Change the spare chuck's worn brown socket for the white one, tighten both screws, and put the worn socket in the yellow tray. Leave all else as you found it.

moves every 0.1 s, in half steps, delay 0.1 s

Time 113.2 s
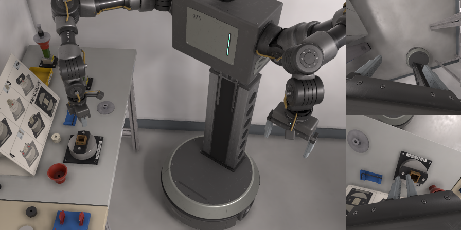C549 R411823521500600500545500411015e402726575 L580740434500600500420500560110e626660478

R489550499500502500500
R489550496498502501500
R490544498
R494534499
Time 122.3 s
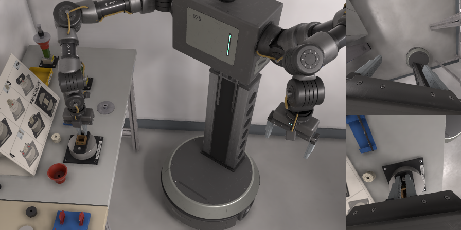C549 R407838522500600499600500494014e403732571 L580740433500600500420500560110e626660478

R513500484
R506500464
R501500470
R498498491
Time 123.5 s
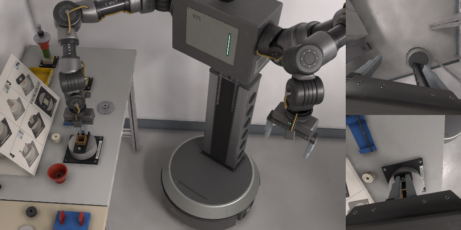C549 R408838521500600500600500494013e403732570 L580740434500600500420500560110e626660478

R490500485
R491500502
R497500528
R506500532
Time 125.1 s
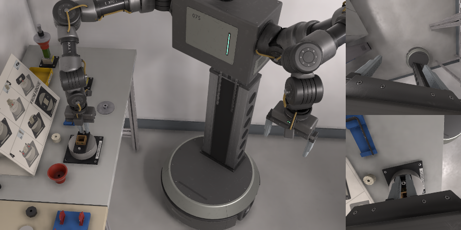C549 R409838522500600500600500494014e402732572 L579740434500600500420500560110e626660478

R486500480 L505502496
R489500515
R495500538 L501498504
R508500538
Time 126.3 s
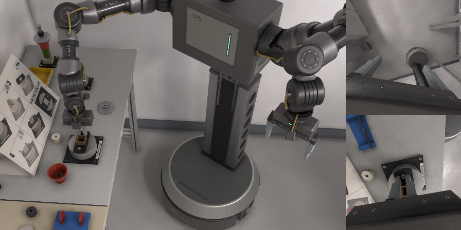C549 R407837519500600500600500494013e404732569 L580740433500600500420500560110e626660478

R514500520 L498500504
R513500484
R505500462
R495500463
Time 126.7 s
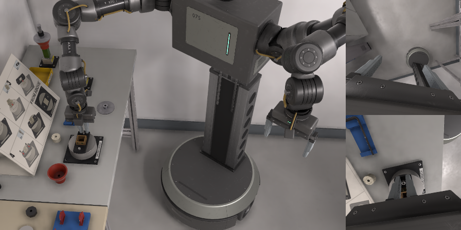C549 R409838522500600500600500494014e402731572 L579740434500600500420500560110e626660478

R487498485
R489498515
R495500538
R507500536
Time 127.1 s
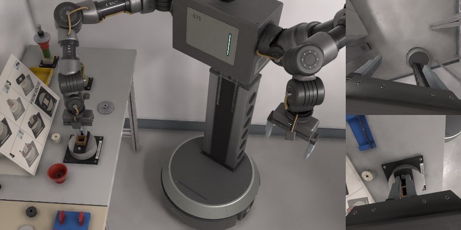C549 R407837519500600500600500494014e404732569 L580740433500600500420500560110e626660478

R514500520
R513500484
R505500462
R495500463
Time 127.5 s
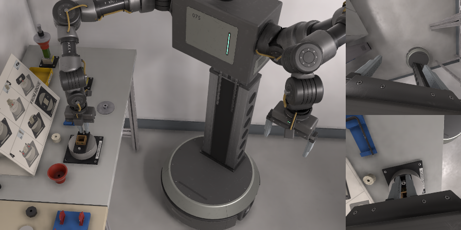C549 R409838522500600500600500494014e402732572 L579740434500600500420500560110e626660478

R487500482
R489500515 L503500500
R495500538
R508500538
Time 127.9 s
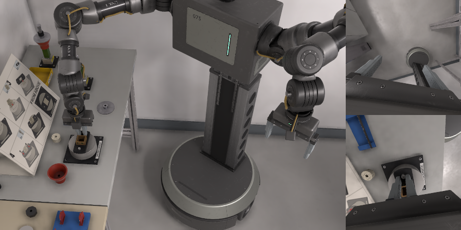C549 R407838519500600499600500494013e404732569 L580740433500600500420500560110e627660478

R514500520 L497498503
R513500484
R505500462
R493500464
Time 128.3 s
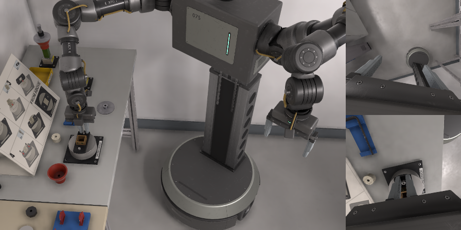C549 R409838522500600499600500494014e402732572 L579740434500600500420500560110e626660478

R486500486
R488500517 L503498503
R495500538
R507500536e489490525 L498498504e501500502
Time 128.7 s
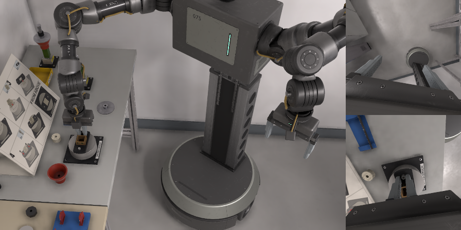C549 R407838520500600500600500494013e403732569 L580740433500600500420500560110e626660478

R514500514
R514500483
R506500461
R495500465
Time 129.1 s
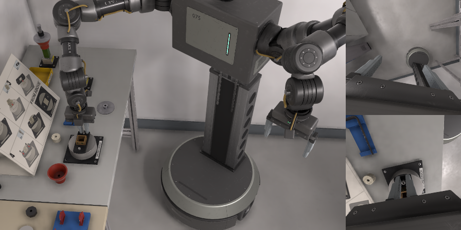C549 R409838522500600500600500494014e403731571 L579740434500600500420500560110e626660478

R486500486
R487498516
R495498538
R508498535
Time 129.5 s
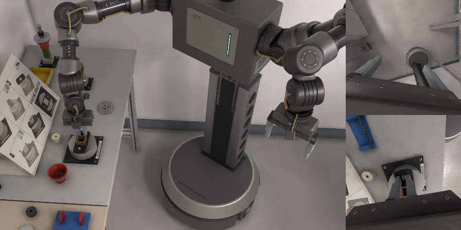C549 R407838520500600500600500494014e404732569 L580740434500600500420500560110e626660478

R514500514
R513500481
R506500464
R501500476
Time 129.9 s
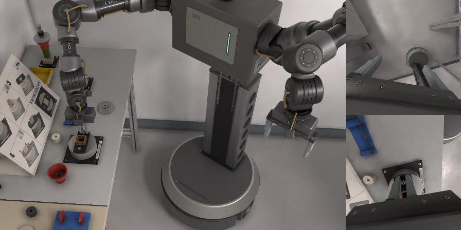C549 R409838522500600500600500494014e402732572 L579740434500600500420500560110e626660478

R496500501 L502500499
R497500513 L503498503
R498500510
hold
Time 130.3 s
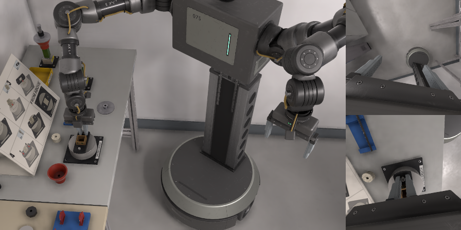C549 R408838521500600500600500494013e403732570 L580740434500600500420500560110e626660478

R498500501 L499500498
R500500500 L499502496
R500488497500504500500
R501468494500508500500
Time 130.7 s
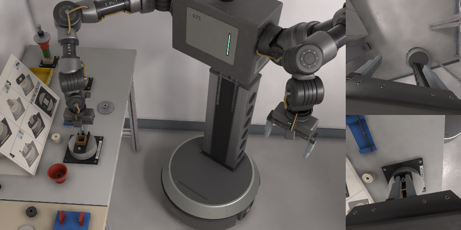C549 R408838521500600500600500494013e403732570 L580740433500600500420500560110e626660478

R498460476500530500503
R497474450500566500500
R495492426500596500500
R495500413500608500500
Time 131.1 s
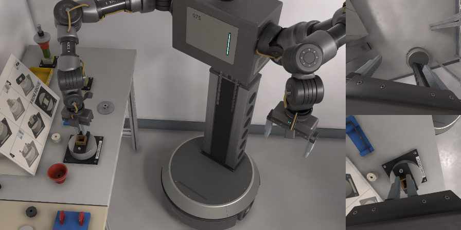C549 R408832515500600499594500467016e404730568 L580740434500600500420500560110e626660478

R496506423500606500500
R498518444500594500500
R500526472500570500500
R498526488500540500500
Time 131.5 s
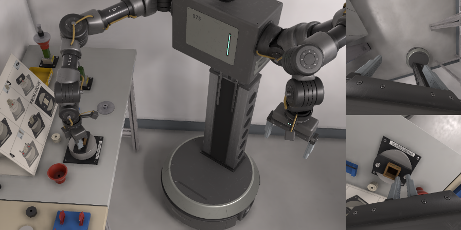C549 R407834502500600500555500416016e410737557 L580740433500600500420500560110e626660478

R500524497
R502526496 L499502498
R503528497500500500483
hold
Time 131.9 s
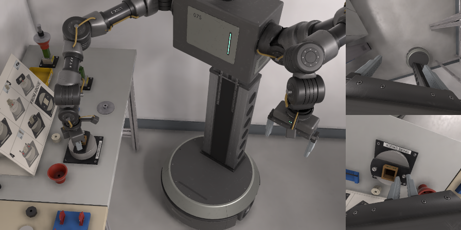C549 R406834501499600501544501410017e412739555 L580740434499600500420500560110e626660478

hold
hold
hold
R512528483 L497502490
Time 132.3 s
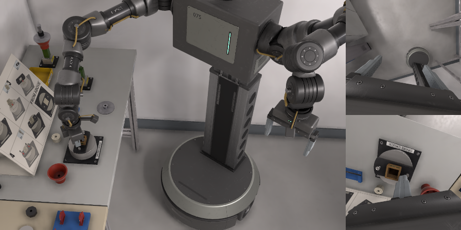C549 R405834503498600502543503410000e412739555 L580739435499600499420500560110e626660477

hold
hold
L496502493
hold
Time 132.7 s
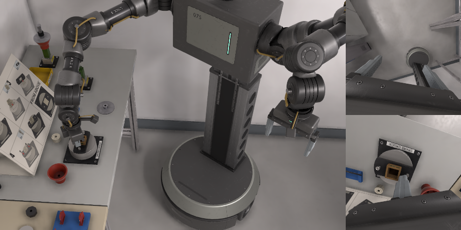C549 R405834503498600503543504410000e412739554 L580739435499600500420500560110e626660478

hold
R512514480493496495516e497502505 L497506490
R512502480e495494509
R512494480e494490508
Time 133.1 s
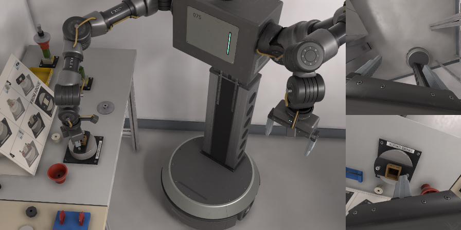C549 R406834502499600502544502410000e412739554 L580740435500600500420500560110e627660478

R497482497e490486513 L499500496
R498484504e494486508
R499492508497502500500e494494508 L498496507
hold
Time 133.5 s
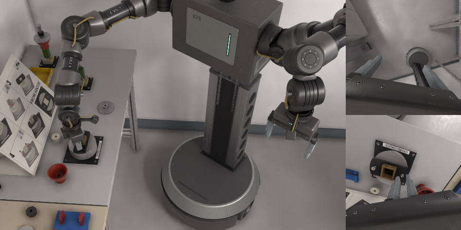C549 R407833500500600500545500411016e412737555 L580740434500600500420500560110e627660478

hold
R501500494
L502502499
hold
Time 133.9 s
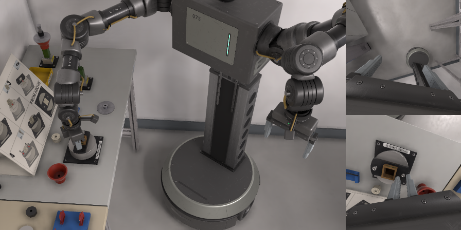C549 R407833500500600500544500410016e411736556 L579740433500600500420500560110e626660478

R500500503
hold
hold
R500502500
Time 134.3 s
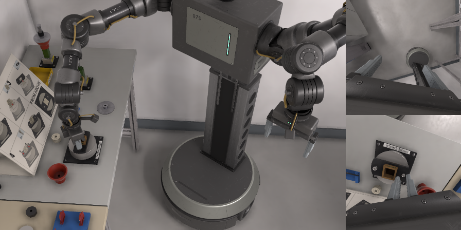C549 R407832501500600500544500410016e411736556 L579740434500600500420500560110e626660478

hold
hold
hold
R500508500
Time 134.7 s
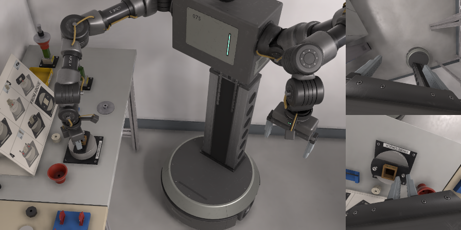C549 R407833501500600500544500410016e411736556 L580740434500600500420500560110e626660478

R500516500
R500520500
R498520501
R500516503
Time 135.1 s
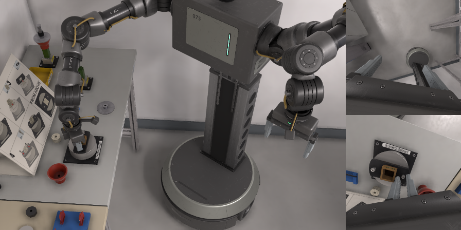C549 R407835501500600500544500410016e412738555 L579740434500600500420500560110e626660478

R500514503
R501508502
hold
hold
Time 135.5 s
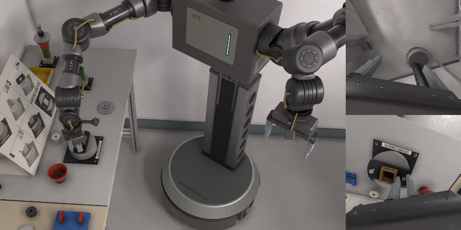C549 R407838501500600500544500410016e412740555 L579740434500600500420500560110e626660478

hold
R500500500500498500484
hold
hold
hold
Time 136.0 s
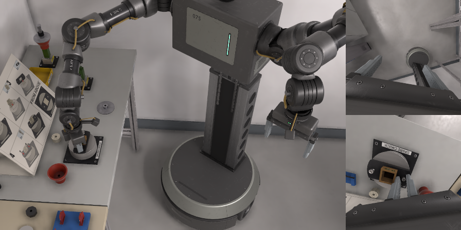C549 R407838501500600500545500411010e412740555 L580740434500600500420500560110e626660478

hold
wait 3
R498500501500454500500
R498500501500408500500
R498500501500378500500
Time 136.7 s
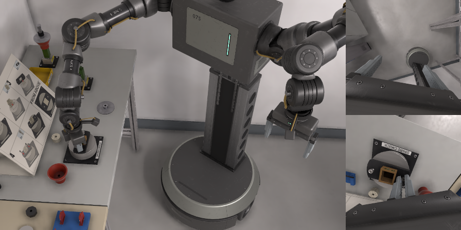C549 R407838501500600500551500414009e412740555 L580740434500600500420500560110e626660478

R498500501500378500500
R498500501500396500500
R500500503500418500515e501490494
R500500503501454502504
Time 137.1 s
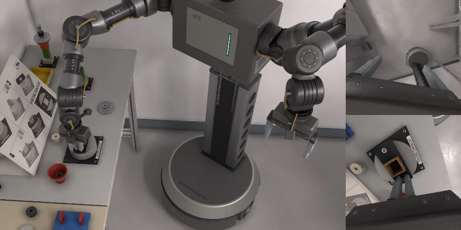C549 R407838501501600500596499474009e413735553 L580740434500600500420500560110e626660478

R501500502501480502500
hold
hold
hold
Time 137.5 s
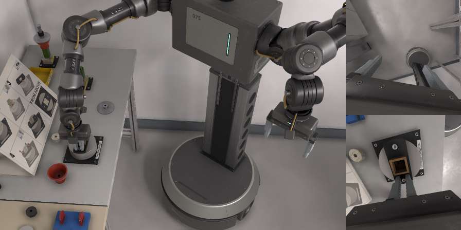C549 R407838501500600500600500494013e413735553 L579740434500600500420500560110e626660478

R499500498 L501500502
hold
hold
hold
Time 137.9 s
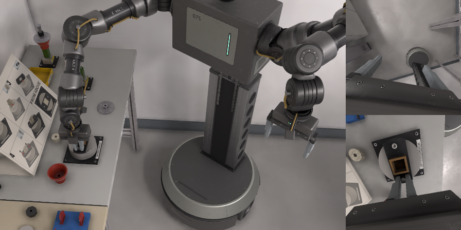C549 R407838501500600500600500494013e413735553 L580740434500600500420500560110e626660478

R495500491
R488500486
R491500505
R497500528 L499500498
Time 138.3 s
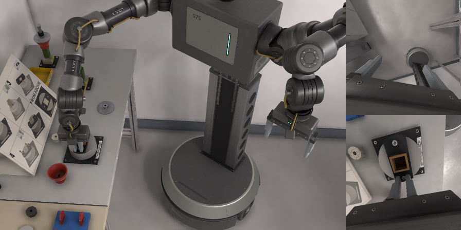C549 R406838499500600500600500494014e414735551 L580740434500600500420500560110e626660478

R506500532498500501500
R514500517
R513498487
R506498464
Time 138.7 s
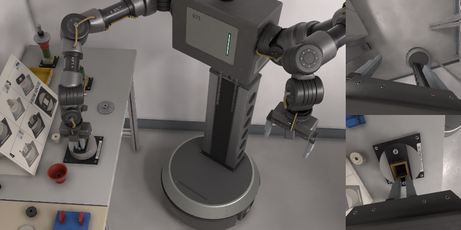C549 R407838503500600500600500494013e411734555 L579740434500600500420500560110e626660478

R495498463
R486500480 L505502496
R487500513
R495500538
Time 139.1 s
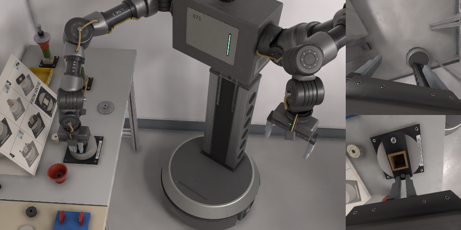C549 R406838498500600500600500494014e414735551 L580740433500600500420500560110e626660478

R507500536
R514500520
R514500486 L498500501
R506500464
